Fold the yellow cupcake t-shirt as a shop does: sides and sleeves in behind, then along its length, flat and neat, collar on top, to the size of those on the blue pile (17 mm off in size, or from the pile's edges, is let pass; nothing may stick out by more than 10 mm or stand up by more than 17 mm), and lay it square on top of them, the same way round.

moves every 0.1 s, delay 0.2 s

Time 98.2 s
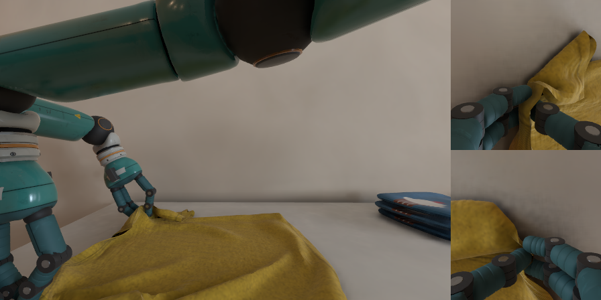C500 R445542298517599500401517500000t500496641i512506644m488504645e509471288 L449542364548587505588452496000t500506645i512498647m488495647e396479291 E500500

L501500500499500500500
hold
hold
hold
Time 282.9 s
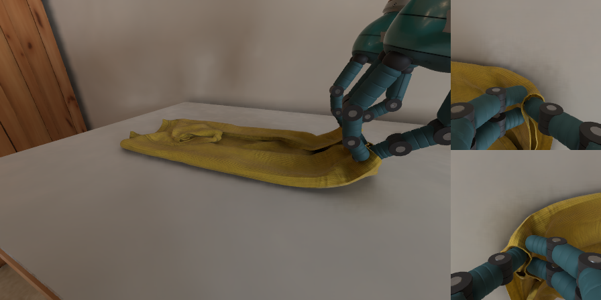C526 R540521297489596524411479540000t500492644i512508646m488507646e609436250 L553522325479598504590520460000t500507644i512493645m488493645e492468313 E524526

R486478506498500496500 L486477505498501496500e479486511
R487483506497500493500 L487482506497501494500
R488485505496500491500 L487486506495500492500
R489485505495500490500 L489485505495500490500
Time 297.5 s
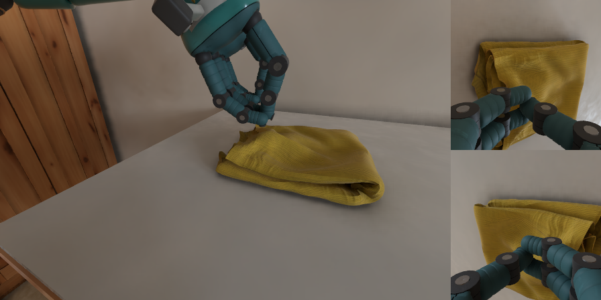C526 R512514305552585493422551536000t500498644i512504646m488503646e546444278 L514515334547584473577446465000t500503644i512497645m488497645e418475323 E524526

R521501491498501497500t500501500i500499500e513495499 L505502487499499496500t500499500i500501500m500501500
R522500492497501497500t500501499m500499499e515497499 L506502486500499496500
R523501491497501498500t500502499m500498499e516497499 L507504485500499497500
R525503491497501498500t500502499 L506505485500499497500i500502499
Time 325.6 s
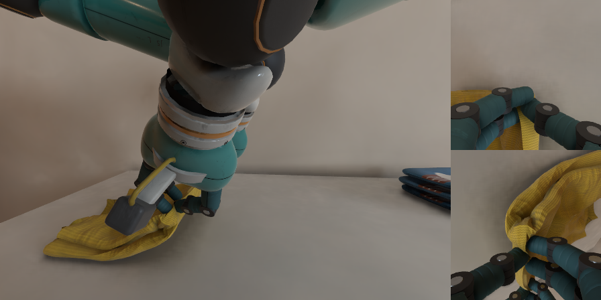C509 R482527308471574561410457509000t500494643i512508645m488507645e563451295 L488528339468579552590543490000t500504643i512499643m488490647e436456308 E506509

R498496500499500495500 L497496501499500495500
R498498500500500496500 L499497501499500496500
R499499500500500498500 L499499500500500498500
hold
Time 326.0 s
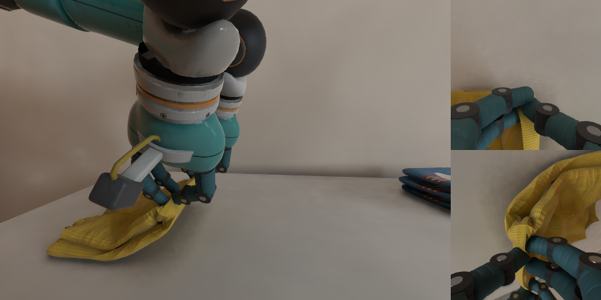C509 R482525308477577560407465510000t500494643i512508645m488506645e560448295 L487526339474582552593536490000t500504643i512499643m488490647e431455308 E506509

L500500500
R500500500
R499498500 L500498501500500499500
R498494501500500499500 L498494501500500498500
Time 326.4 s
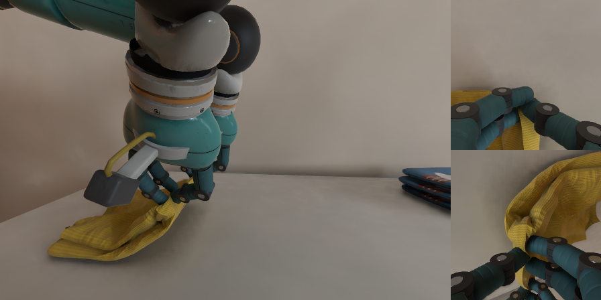C509 R481524308479577560406466510000t500494643i512508645m488506645e559448295 L487525339475582552593534490000t500504643i512499643m488490647e430455307 E506509

R496490501500500497500 L496490501500500497500
R495488501500500496500 L495488501499500497500
R495487501499500496500 L495487502499500496500
R495485502499500496500 L495486502500500496500
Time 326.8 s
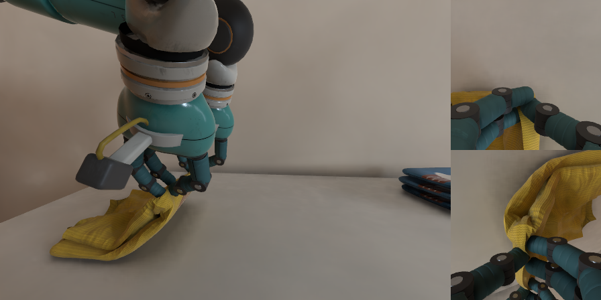C509 R480521308481578560405469510000t500494643i512508645m488506645e557446294 L486522339478583551595531490000t500504643i512499643m488490647e428454307 E506509

R495483503500500496500 L495484503500500496500
R495483503500500495500e492483493 L495482503499500495500
R496482503499500495500e492485493 L495482503499500494500
R496481504499500494500e494487494 L496481504499500494500
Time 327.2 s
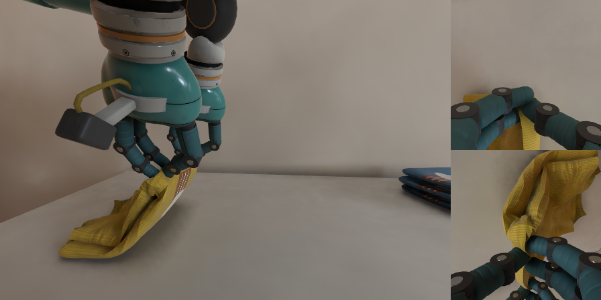C509 R478515309486579559404475510000t500494643i512508645m488506645e555441292 L484516341483584551596525490000t500504643i512499643m488490647e422451305 E506509

R497480505499500494500e495487494 L497480505499500495500
R498481504499500495500e496488494 L498481505499500495500
R499480504500500495500 L499481505500500494500
R500480505500500494500 L500480505500500494500
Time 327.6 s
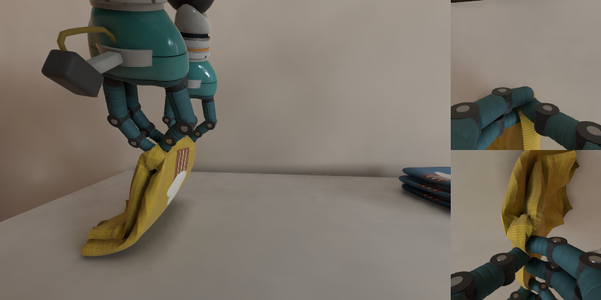C509 R477506311493581558402484510000t500494643i512508645m488506645e552434289 L482507342490586549598517490000t500504643i512499643m488490647e415448302 E506509

R500480506500500494500 L500481506499500495500
R501481507499500495500 L501481507499500495500
R502482507499500495500 L501482507500500495500
R503483508500500495500 L501482508500500495500e494493495
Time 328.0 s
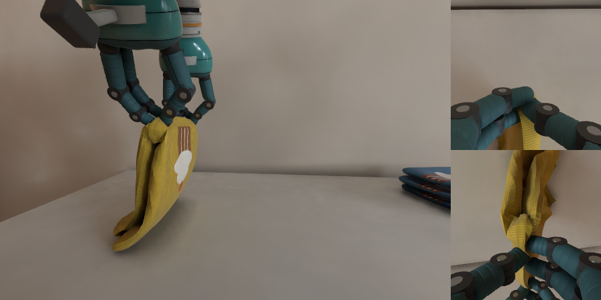C509 R477497313499582558401492510000t500494643i512508645m488506645e550430287 L482499345498587549599508490000t500504643i512499643m488491647e411445300 E506509

R502483508500500495500 L501483508499500495500
R502484507500500496500 L502484508499500495500
R503486507499500496500 L503486507500500496500
R504486508500500496500 L503486507500500496500
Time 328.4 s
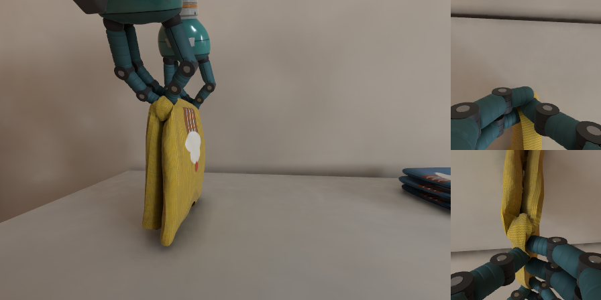C509 R478490317505582557401499510000t500494643i512508645m488506645e549427285 L483491348505588548599500489000t500504643i512499643m488491647e410443298 E506509

R504487507500500496500 L503488507500500496500
R503489506500500497500 L503489506500500497500
R502491505500500498500 L503491505500500498500
hold
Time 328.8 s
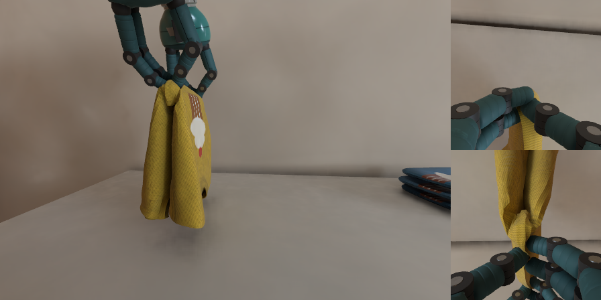C509 R480484320510582557401505510000t500494643i512508645m488506645e548425284 L484485351510587548599495490000t500504643i512499643m488491647e409442297 E506509

R501499500 L500499501500500499500
L500500500
R500500500
hold
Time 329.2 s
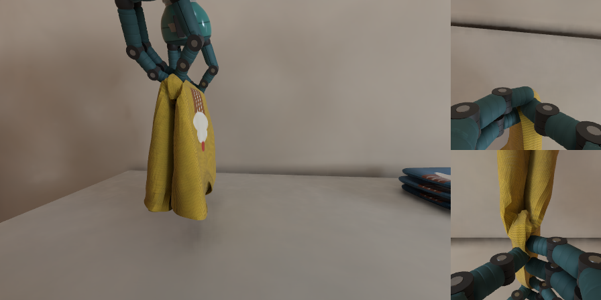C509 R481483320511582557401506510000t500494643i512508645m488506645e548424283 L485484352511587548599493489000t500504643i512499643m488491647e410442297 E506509

hold
hold
hold
hold
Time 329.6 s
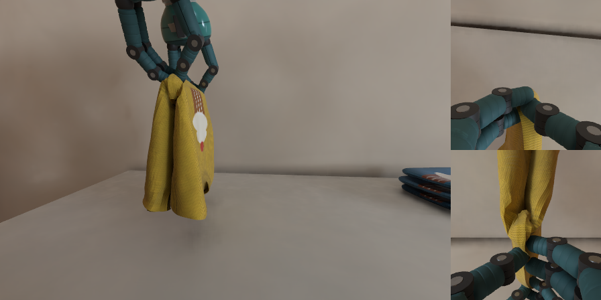C509 R481483320511582557401506510000t500494643i512508645m488506645e548424283 L485484352511587548599493489000t500504643i512499643m488491647e410442297 E506509

hold
hold
hold
hold
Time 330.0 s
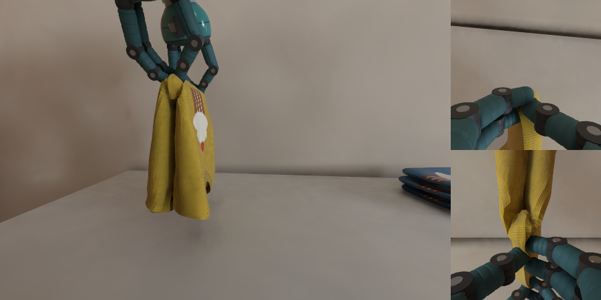C509 R481483320511582557401506510000t500494643i512508645m488506645e548424283 L485484352511587548599493489000t500504643i512499643m488491647e410442297 E506509

hold
hold
hold
hold
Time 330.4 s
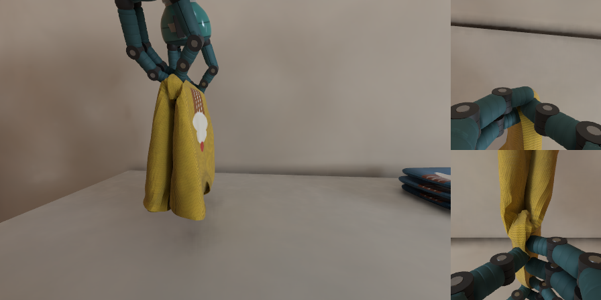C509 R481483320511582557401506510000t500494643i512508645m488506645e548424283 L485484352511587548599493489000t500504643i512499643m488491647e410442297 E506509

hold
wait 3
R505496501 L504496501
R509493502 L509493501
R512491502e511493496 L512491501
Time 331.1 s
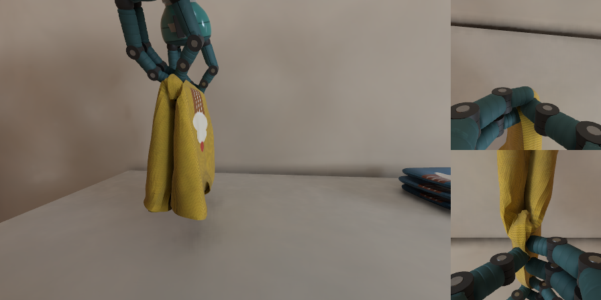C509 R481483320511582557401506510000t500494643i512508645m488506645e548424283 L485484352511587548599493490000t500504643i512499643m488491647e410442297 E506509

R514490502 L513490502
R515489502 L514489502
R515489502 L515489502
R517489502 L516489502
